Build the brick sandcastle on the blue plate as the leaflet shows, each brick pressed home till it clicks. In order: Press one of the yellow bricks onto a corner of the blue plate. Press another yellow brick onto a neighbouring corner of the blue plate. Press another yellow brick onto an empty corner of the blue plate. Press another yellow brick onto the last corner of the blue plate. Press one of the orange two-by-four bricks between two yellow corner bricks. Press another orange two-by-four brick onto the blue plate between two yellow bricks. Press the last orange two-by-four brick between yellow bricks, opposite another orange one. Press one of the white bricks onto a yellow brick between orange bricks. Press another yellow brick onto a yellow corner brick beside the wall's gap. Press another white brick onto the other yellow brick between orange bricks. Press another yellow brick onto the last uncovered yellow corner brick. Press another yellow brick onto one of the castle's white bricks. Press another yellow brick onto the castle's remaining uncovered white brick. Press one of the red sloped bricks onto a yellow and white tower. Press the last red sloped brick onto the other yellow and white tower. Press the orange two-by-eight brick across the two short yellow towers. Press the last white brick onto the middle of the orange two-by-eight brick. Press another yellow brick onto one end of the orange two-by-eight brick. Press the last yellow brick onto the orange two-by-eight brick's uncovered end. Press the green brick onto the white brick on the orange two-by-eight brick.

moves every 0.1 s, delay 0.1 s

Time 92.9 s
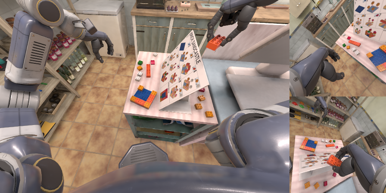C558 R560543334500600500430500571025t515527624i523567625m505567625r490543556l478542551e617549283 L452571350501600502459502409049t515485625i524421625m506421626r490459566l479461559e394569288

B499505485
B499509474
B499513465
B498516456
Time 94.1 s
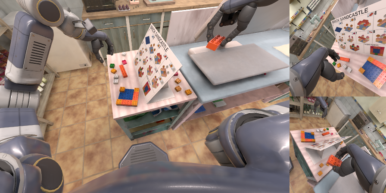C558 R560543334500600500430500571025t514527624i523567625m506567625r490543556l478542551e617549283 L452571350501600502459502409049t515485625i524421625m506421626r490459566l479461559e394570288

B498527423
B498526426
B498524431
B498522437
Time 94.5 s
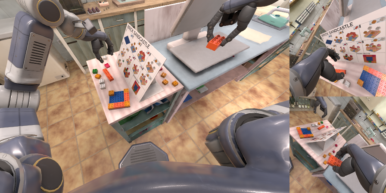C558 R560543334500600500430500571025t514527624i523567625m506567625r490543556l478542551e617549283 L452571350501600502459502409049t515485625i524421625m506421626r490459566l479461559e394569288

B499520444
B499517452
B499513461
B499510471
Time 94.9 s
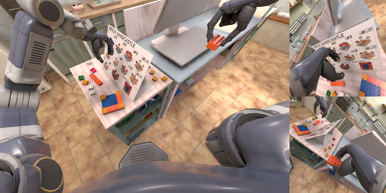C558 R560543334500600500430500571025t514527624i523567625m506567625r490543556l478542551e617549283 L452571350501600502459502409049t515485625i524421625m506421626r490459566l479461559e395569288

B499507481
B499503491
hold
hold
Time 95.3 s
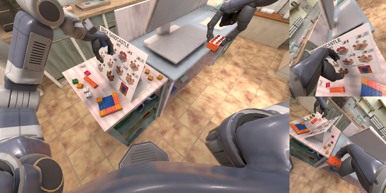C558 R560543334500600500430500571025t514527624i523567625m506567625r490543556l478542551e617549283 L453571350501600502459502409049t515485625i524421625m506421626r490459566l479461559e395569288

hold
hold
hold
R496507500e501500497 L493503496500502500500
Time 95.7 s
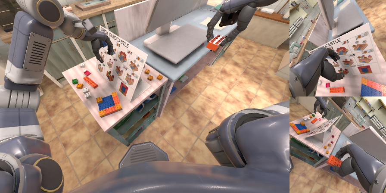C558 R560543334500600500430500571025t514527624i523567625m506567625r490543556l478542551e617549282 L452571350501600502459502409049t515485625i524421625m506421626r490459566l479461559e394570288

R493516503500499500500e503502493 L487508494500504500500
R488529506500497500500e503512496 L477518492500508500500
R483540507500496500500e501523502 L469527490500511500500
R477547506500494500500 L466533488500513500500
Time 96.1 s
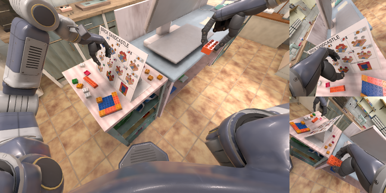C558 R557550336500600499429500570025t514527624i523567625m506567625r490543556l478542551e618551281 L447575349501600501453502412049t515485625i524421625m506421626r490459566l479461559e391574284

R473547502501493500500 L466537488500514500500
R468542495501492500500e495527508 L467538488500514500500
R464536486500492500500e492524511 L468539488499514501500
R459525477500491500500 L468539488500514501500
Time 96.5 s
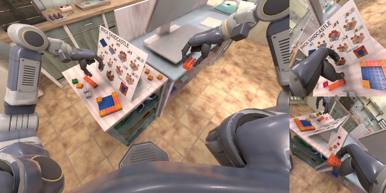C558 R546570337500600500422500562025t514527624i523567625m506567625r490543556l478542551e617563284 L433590344501600501436502423049t515485625i524421625m506421626r490459566l479461559e388588270

R456514471501491500500 L468539488500514500500
R455504468501491500500 L467538488500514500500
R455498467500491501500e486486527 L467535488499513501500e498509483
R453495469499492501500e481478531 L470529489500511501500
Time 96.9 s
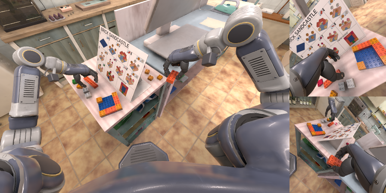C558 R527578326501600500414500551025t514527624i523567625m506567625r490543556l478542551e612567292 L419608339501600501421501438049t515485625i524421625m506421626r490459566l479461559e388597260

R451496473500493500500 L475521491500509501500
R450499479500494500500 L483513493500507500500
R448503484500495501500 L489507495500504500500
R447509490e458482534 L495502498
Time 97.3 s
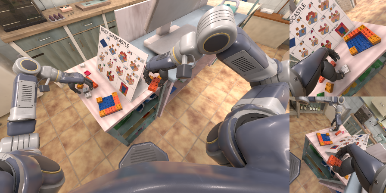C558 R506577314501600500409501542025t514527624i523567625m506567625r490543556l478542551e601557307 L408618335501600500413501450049t515485625i524421625m506421626r490459566l479461559e387599256

R448514495
R450518501500501500500
R451522506500503501500 L501499499
R453525510500507501500e454499517
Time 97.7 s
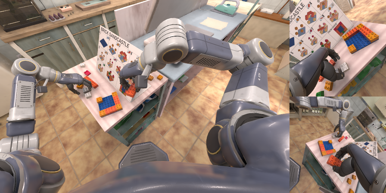C558 R483583312501600500408501540025t514527624i523567625m506567625r490543556l478542551e581551321 L407619335501600500413501451049t515485625i524421625m506421626r490459566l479461559e387599255

R455528513501510501500
R457530516501513501500
R460531517500516501500
R464530518501518500500
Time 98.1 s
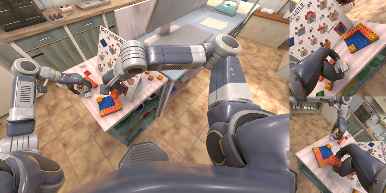C558 R463595317500600500414501552025t514527624i523567625m506567625r490543556l478542551e560552327 L407619335500600500413500451049t515485625i524421625m506421626r490459566l479461559e387599255

R469528517501520500500e457508501
R473525516501520501500e463507499
R477523515501520501500
R481521514501520500500
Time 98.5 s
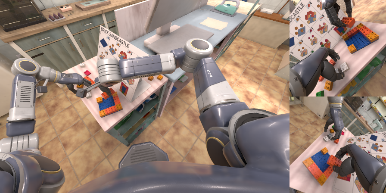C558 R448607323500600500432500573025t514527624i523567625m506567625r490543556l478542551e542555327 L407619334500600500413501451049t515485625i524421625m506421626r490459566l479461559e387599255

R483519512500518500500t505536484
R486517509500515500500
R490516507501513500500
R496514504
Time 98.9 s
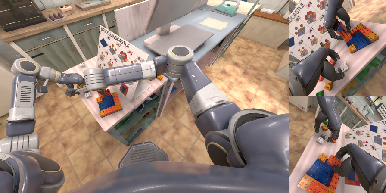C558 R440615329501600500453501588025t515527624i523567625m506567625r490543556l478542551e529560325 L407619334500600500413501451049t515485625i524421625m506421626r490459566l479461559e388599255

R500511501500502501500e498505499
R501506499e500500500
Re500500500
R501499499
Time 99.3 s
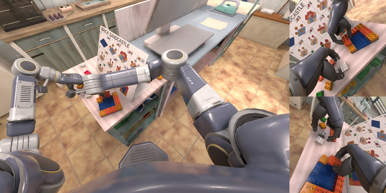C558 R438621330500600500459500591025t515527624i523567625m506567625r490543556l478542551e526562324 L407619334500600500413501451049t515485625i524421625m506421626r490459566l479461559e387599255

hold
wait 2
R502499500 L502499499
R503499500 L503499499
hold
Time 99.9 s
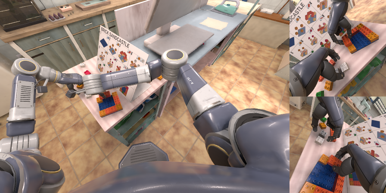C558 R438621330500600500459500591025t515527624i523567625m506567625r490543556l478542551e526562324 L407619334501600500413501451049t515485625i524421625m506421626r490459566l479461559e387599255

hold
hold
R504500500500499500500
R507502500500498500500
R506504500
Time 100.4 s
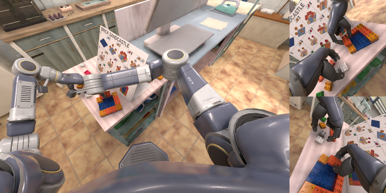C558 R439621330500600500459500591025t515527624i523567625m506567625r490543556l478542551e527562324 L407619334501600500413501451049t515485625i524421625m506421626r490459566l479461559e388599255

R503505499
R500504499
R499502499
R499501498
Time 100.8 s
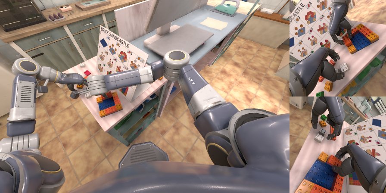C558 R440623330500600500457500590025t515527624i523567625m506567625r490543556l478542551e528563324 L407619334501600500413501451049t515485625i524421625m506421626r490459566l479461559e387599255

R499500498
R499500498500498500500
R499500498
R500500499500501500500
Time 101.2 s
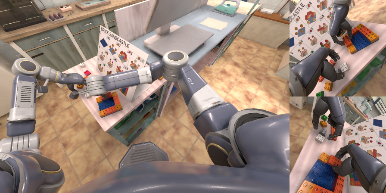C558 R439623330500600500457500590025t515527624i523567625m506567625r490543556l478542551e527564324 L407619334501600500413501451049t515485625i524421625m506421626r490459566l479461559e388599255

R501500499501504500500
R503502500501502500500
R504503500500499500500
R503502500
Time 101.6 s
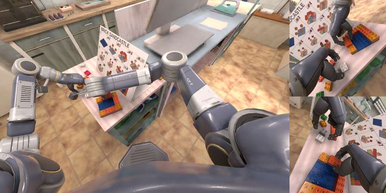C558 R439624330500600500459500591025t515527624i523567625m506567625r490543556l478542551e527564324 L407619334501600500413501451049t515485625i524421625m506421626r490459566l479461559e388599255

Rt503536484m499481491
hold
hold
R501501499500499501500 L501508500500501500500
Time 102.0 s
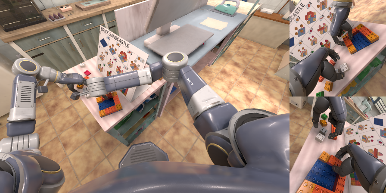C558 R439625330501600500458500591025t515527624i523567625m506567625r490543556l478542551e527564324 L407619334501600500413501451049t515485625i524421625m506421626r490459566l479461559e388599255

R502504499 L502517500t500497500i500503500m500503500
R501505500 L502521500t501493499m500503499
R501505501e500499500 L501519500t500496500i500503500m500504500
R501503498 L501514499t500490500i500510500m500510500
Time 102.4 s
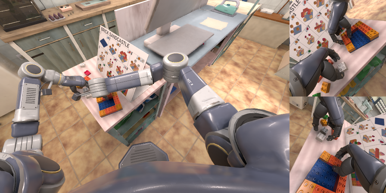C558 R439626330500600500457500590025t515527624i523567625m506567625r490543556l478542551e528565324 L408625335501600500413501452044t515482625i524423625m506423625r490459566l479461559e389601255

R502500496 L501508499t500489500i500512500m500512500
R501500499 L501503499t500489500i500512500m500512500
R500501503t504537484 Lt501491498i499504499m500504499
R500505503 Lt503474491i498510496m499510495r500500498l500500498
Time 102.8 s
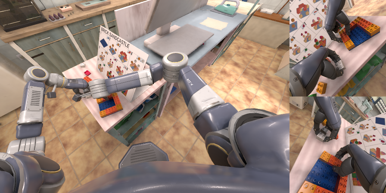C558 R439627330500600500457500590025t515527624i523567625m506567625r490543556l478542551e528565324 L408629335501600500413501452028t515475625i524432626m507432626r490459566l479461559e390603254

R501510500 Lt505460482i498516493m499516491r500500497l501500497
R501513498 Lt505461482i498518493m499518491
R502517498t504539483m499481492 L501498500t504461482i498522493m499521491r500500497l501499497
Rt505540482i498480493 L500492500i497523493r500500497
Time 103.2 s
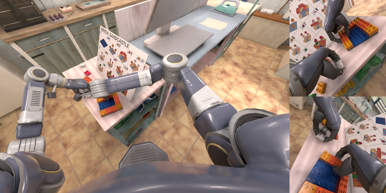C558 R439628331499600501457499590025t514526624i523566625m506566624r490543556l478542551e527566325 L407629335501600500413501452025t516472624i524431625m506432625r490460563l479461557e390604254

R502514498 L500485500l500500498
L500477501t504461481r500500497l500500498
L501473501e491486506
Lr500499497l500499498
